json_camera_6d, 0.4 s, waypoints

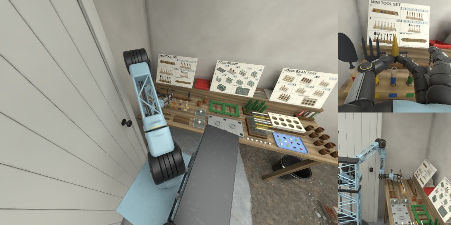R -61 -173 1110, 32 -72 61, 95 23 -23, 1, tips 0 -13 175, 30 94 176, 0 11 178, -30 101 174. Base. Head -63 49. Camera 872, 0 -66 -75
{"arm": {"position": [-0.061, -0.173, 1.110], "rotation": [-0.023, -0.656, -0.755, 0.946, 0.229, -0.228], "gripper": 0.001, "thumb": [0.000, -0.013, 0.175], "index": [0.030, 0.094, 0.176], "middle": [0.000, 0.011, 0.178], "ring": [-0.030, 0.101, 0.174]}, "base": [0.000, 0.000, 0.000], "head": [-1.100, 0.852]}

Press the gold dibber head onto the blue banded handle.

{"arm": {"position": [-0.063, -0.174, 1.110], "rotation": [0.028, -0.647, -0.762, 0.947, 0.261, -0.186], "gripper": 0.000, "thumb": [0.000, -0.004, 0.171], "index": [0.030, 0.094, 0.176], "middle": [0.000, -0.005, 0.171], "ring": [-0.030, 0.097, 0.176]}, "base": [0.000, 0.000, 0.000], "head": [-1.098, 0.851]}
